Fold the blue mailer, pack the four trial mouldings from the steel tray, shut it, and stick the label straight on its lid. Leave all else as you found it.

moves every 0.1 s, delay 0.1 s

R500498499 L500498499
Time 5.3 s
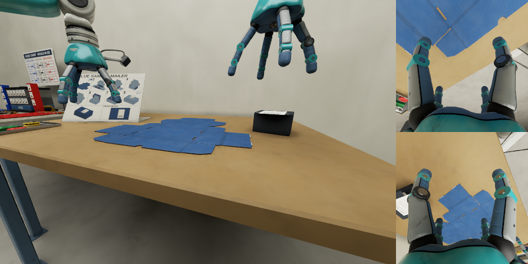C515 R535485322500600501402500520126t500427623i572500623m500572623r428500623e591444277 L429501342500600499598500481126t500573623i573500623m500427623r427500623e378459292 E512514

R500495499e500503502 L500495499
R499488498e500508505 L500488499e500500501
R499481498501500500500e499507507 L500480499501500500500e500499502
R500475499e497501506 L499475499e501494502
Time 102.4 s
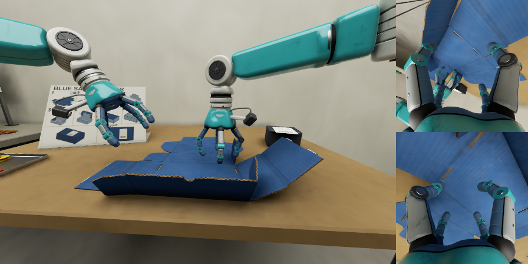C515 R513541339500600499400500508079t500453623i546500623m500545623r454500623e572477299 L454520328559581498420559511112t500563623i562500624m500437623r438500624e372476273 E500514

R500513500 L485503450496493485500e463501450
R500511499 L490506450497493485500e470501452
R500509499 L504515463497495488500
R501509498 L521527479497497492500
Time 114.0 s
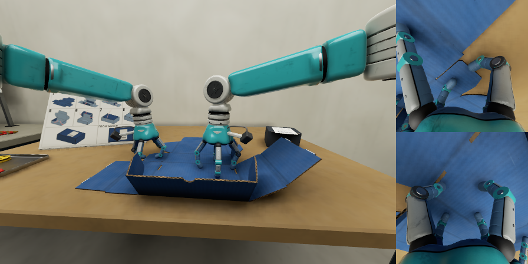C514 R513548340499600500400499508079t500454623i546500623m500546623r452500623e572481300 L457553359510600500401510508034t500524611i596500609m500477611r406500610e417484298 E500514

Rr491500501
Ri502500501 Lt500499501
L502501501499500497500
Rr492500501 L501499501499500490500t500498501
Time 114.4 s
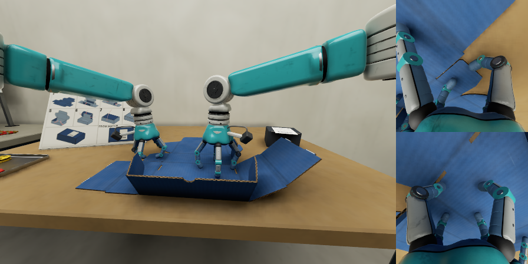C514 R513548340499600500400499508079t500454623i546500623m500546623r452500623e572481300 L457553359511599499401511508035t500525612i596500609m500477611r406500610e416484298 E500514

L501498501498500483500
L500498501498500480500t500497500
L501498500498500480500
L501497500498501479500t500497499
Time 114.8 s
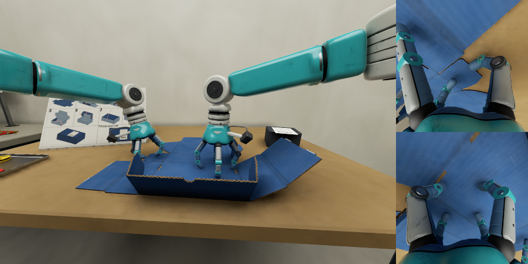C514 R513548340499600501400499508079t500454623i546500623m500546623r453500623e572481300 L457551359532595498406532507035t500525612i596500609m500477611r406500610e409488296 E500514

Ri502500501r492500501 L501497500498501479500t500496499
L501497500498500479500t500496498
L503496500498500481500e493512496
Rr493500501 L505493500498501486500t500496499
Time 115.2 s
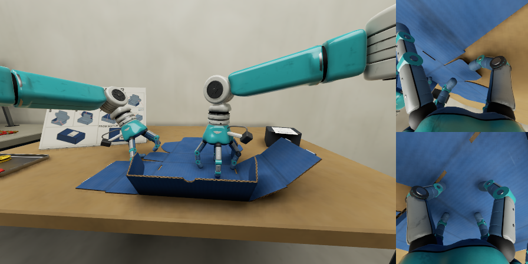C514 R513548340499600501400499508079t500454623i546500623m500546623r453500623e572481300 L456548359557582496418557506034t500524611i596500609m500477611r406500610e404493293 E500514

L507489500499501491500
L510485499
L511486499
L510492499
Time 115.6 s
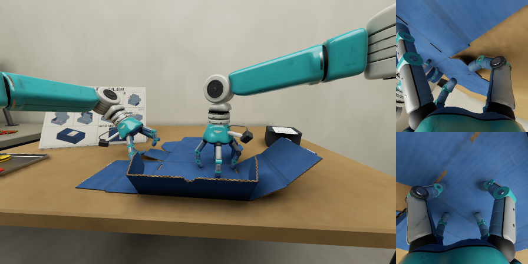C514 R513547340499600501400499508079t500454623i547500623m500546623r453500623e572481299 L458542359565576496424565506032t500522610i596500609m500477611r405500610e403492293 E500514

hold
hold
Ri501500501
Rr493500500 Lt500501503
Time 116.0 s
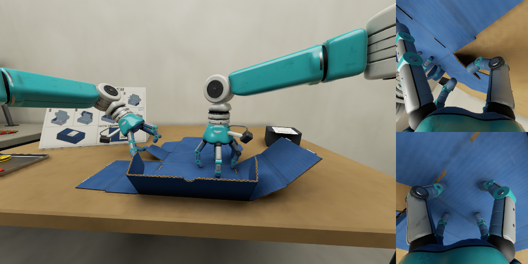C514 R513547340499600501400499508079t500454623i547500623m500546623r453500623e572481299 L458541359565576496424565506030t500520609i596500609m500477611r405500610e403492293 E500514

L507498499500500501500t500502504
L512492499500500505500t500503504
L516489499500501508500t500503504
L518489498500501509500t500503504
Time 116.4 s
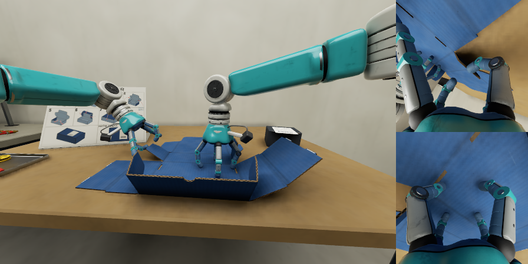C514 R513547340499600500400499508079t500454623i547500623m500546623r453500623e572481299 L460539358561579496421561506031t500521610i596500609m500477611r405500610e404488294 E500514

Rr493500501 L510500499500500508500t500504504
L496515500500500506500
L486528501500500505500
Ri501500501 L485533501500501505500t500505505
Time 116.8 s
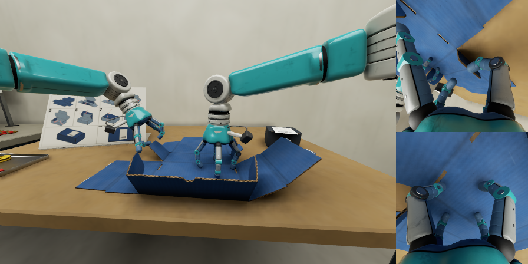C514 R513547340499600500400499508079t500454623i546500623m500546623r453500623e572481300 L460540359551586497414551506032t500522610i596500609m500477611r405500610e405487294 E500514

Rr494500501 L491525501500501505500
L496512501t500500501
L498502501t500498498
Lt500497497
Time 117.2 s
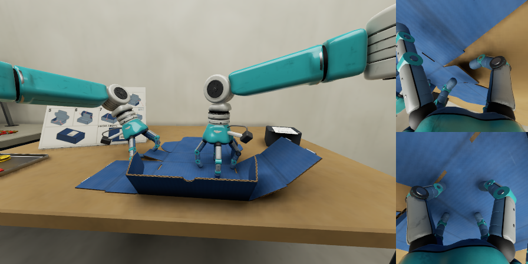C514 R513547340499600500400499508079t500454623i547500623m500546623r453500623e572481299 L456548358546588496412547507036t500526614i596500609m500477611r405500610e406490294 E500514

hold
hold
L504503501500500499500
Ri500500501 L509505500500500497500
L512503500499500495500e505502501
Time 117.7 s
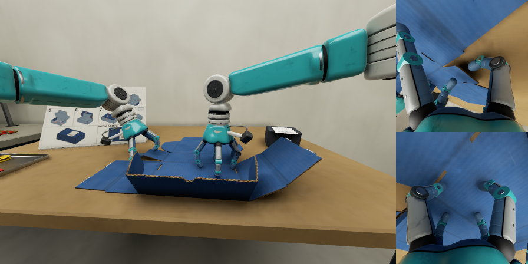C514 R513547340499600500400499508079t500454623i547500623m500546623r453500623e572481299 L457549359547588497412548507033t500523611i596500609m500477611r405500610e406491294 E500514

L513500499499500494500e504502502
Rr495500501 L511494500499500492500
Rr495500502 L508488500499500491500
L507483500499500492500
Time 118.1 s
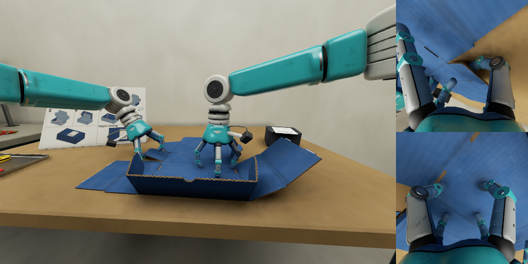C514 R513547340499600500400499508079t500454623i547500623m500546623r453500623e572481299 L462547358556583496417556506033t500523611i596500609m500477611r405500610e406491294 E500514

L510482499499500494500
L513482499
L516483499t500499499
L520486499
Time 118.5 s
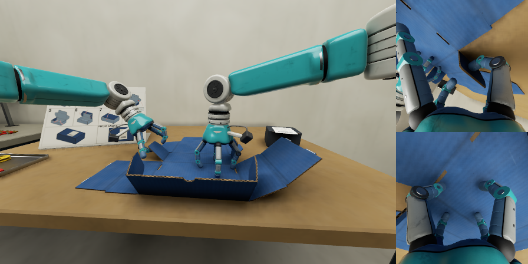C514 R513547340499600501400499508079t500454623i547500623m500546623r454500623e572481299 L468539358561579495421561506034t500524612i596500609m500477611r405500610e407489295 E500514

L523490499
Ri499500502 L525495499
L527499498
L528505499
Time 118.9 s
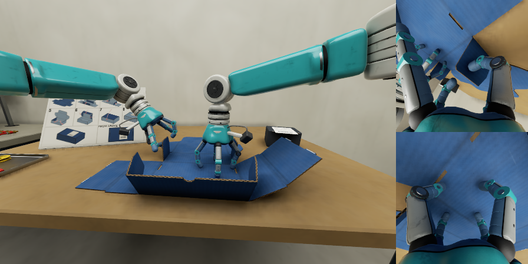C514 R513547340499600501400499508079t500454623i547500623m500546623r454500624e572481299 L478536357561579495421561506033t500524611i596500609m500477611r405500610e412488296 E500514

L527511499e518503503
Ri499500501 L525516498
Rr495500501 L521518499t500499500
L515519499
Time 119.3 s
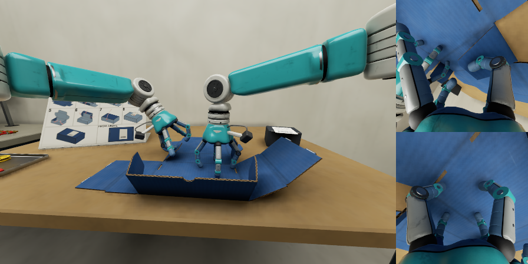C514 R513547340499600501400499508079t500454623i547500624m500546623r453500624e572481299 L488541356561579495421561506033t500523611i596500609m500477611r405500610e420491297 E500514

L509518500
L504512500
Rr495500500 L502506500t500502501
L498496501t500503502
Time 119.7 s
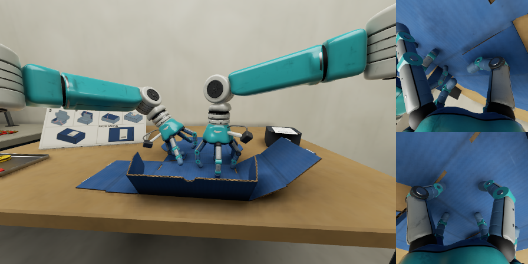C514 R513547340499600501400499508079t500454623i546500623m500546623r453500623e572481300 L491546356560580496421560506030t500520609i596500609m500477611r405500610e422493298 E500514

L492486501t500504503
Ri499500501 L483479502t500503502
L477479502
Rr496500501 L474485503
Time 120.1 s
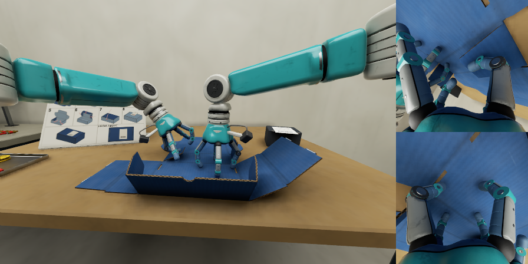C514 R513547340499600500400499508079t500454623i547500623m500546623r453500623e572481299 L484539356561579495421561506034t500524612i596500609m500477611r405500610e416489297 E500514

L471491504t500500499e481493496
L470498503
L469500503
L464494502
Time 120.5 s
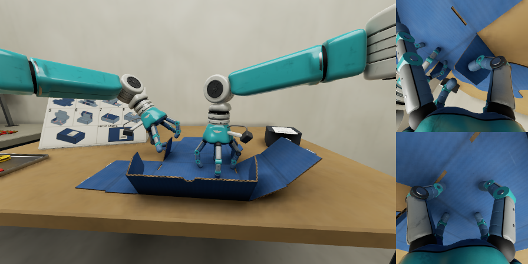C514 R513547340499600500400499508079t500454623i547500623m500546623r453500623e572481299 L474537357561579495421561506034t500524611i596500609m500477611r405500610e408488295 E500514

L458485500500500501500
L458487493501500507500
Ri499500500 L463493488501500513500e472481489
L469498485501500517500e477479490
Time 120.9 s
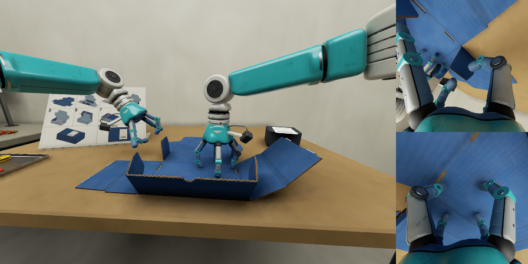C514 R513547340499600500400499508079t500454623i547500623m500546623r453500623e572481299 L456533355556583496417556506034t500524611i596500609m500477611r405500610e396483291 E500514

L474502485501500518500e484482493
L475505485501500518500e486484492
Ri498500501 L475504485501500518500
L475506483501500518500
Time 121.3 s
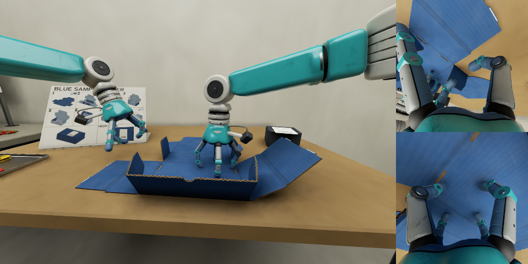C514 R513548340499600501400499508079t500454623i547500622m500546623r453500623e572481299 L444534348532595498406532507034t500524611i596500609m500477611r405500610e390476288 E500514

L475510482501500517500
Rr497500502 L475521482501500512500
Ri498500502 L478531482500500507500
L486532488
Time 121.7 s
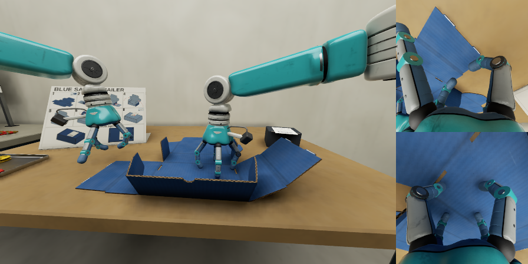C514 R513548340499600501400499508079t500454623i547500623m500546623r453500623e572481299 L433541340512599499401512507034t500524611i596500609m500477611r405500610e383475284 E500514

L495525495
L500518499
L501513500
L501509501
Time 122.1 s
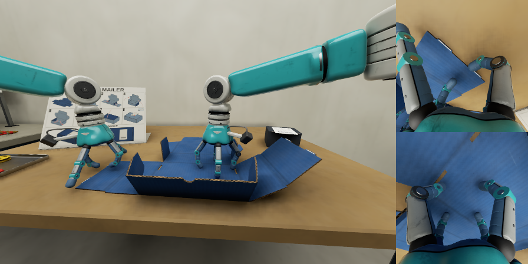C514 R513548340499600501400499508079t500454623i547500623m500546623r454500623e572481299 L431551337510599499401510507034t500524611i596500609m500477611r405500610e383480283 E500514

Ri497500501 L501506501
L503502501
L505501500t500500501
L507501500
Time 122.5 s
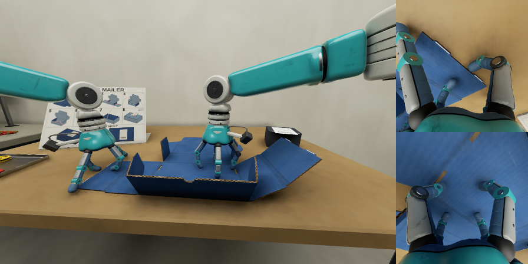C514 R513548340499600501400499508079t500454623i547500623m500546623r453500623e572481299 L431553338510599499401510507033t500523610i596500609m500477611r405500610e384481284 E500514

Rr497500501 L507501500t500500502
L505501500
hold
Lt500498501
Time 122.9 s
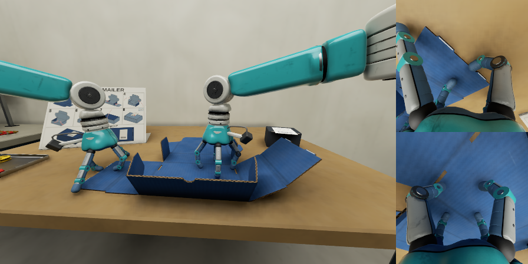C514 R513548340499600501400499508079t500454623i546500623m500546623r453500623e572481299 L433553338510600499401510507034t500525611i596500609m500477611r405500610e384481284 E500514

hold
Rr498500501 L503502500500501498500e499498499
L502500499499501491500t500497501
L501498499498500484500
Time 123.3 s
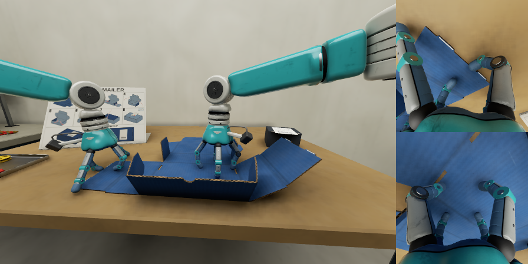C514 R513548340499600501400499508079t500454623i546500623m500546623r453500623e572481299 L433552337514599499401514508035t500525612i596500609m500477611r405500610e383480283 E500514

L500498499498500480500t500496500
L501497499498501479500
L501497498498501479500
L501497499497500479500t500496499
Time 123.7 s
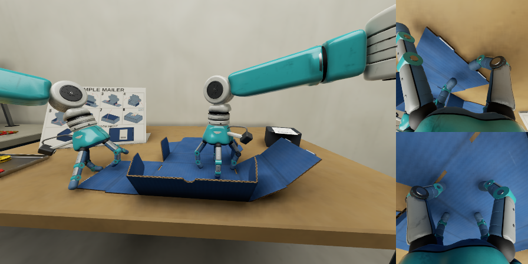C514 R513548340499600501400499508079t500454623i547500623m500546623r453500623e572481299 L432550337541591498409541508034t500525613i596500609m500477611r405500610e377485278 E500514

L502496499497500479500
L503495499497501480500t500496498
L505492499498501485500
L508488498499500490500t500495498
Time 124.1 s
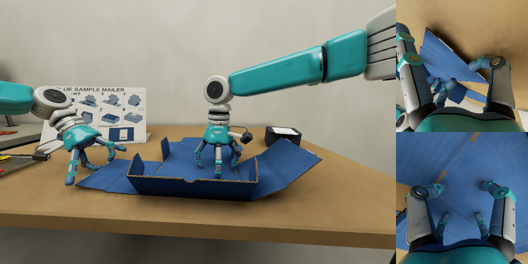C514 R513548340499600501400499508079t500454623i547500623m500546623r453500623e572481299 L432547337562579495422562506034t500524612i596500609m500477611r405500610e374490274 E500514

Rr498500501 L511484498
L513483498e500490503
L515483499500501501500e502487505
Rr498500500 L517484498500501505500t500498501e504489506
